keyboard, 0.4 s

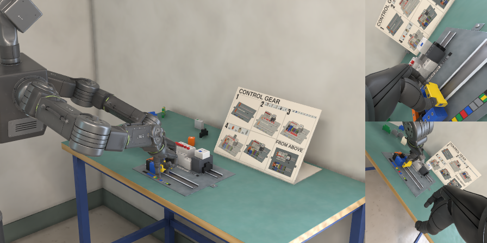R -69 823 1687, -1 100 1, 54 0 84, 21, tips 12 16 104, 12 62 105, 5 37 62, -9 34 56, -18 33 50. L -68 911 1985, -14 98 15, -75 0 -67, 17, tips 13 -19 104, 13 -59 105, 5 -38 53, -8 -36 47, -18 -35 43. Base. Camera 973, 0 35 94, 100 1 0

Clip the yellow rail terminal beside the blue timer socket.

L> a1 w1 x15 ring 0 1 1 little 0 1 2
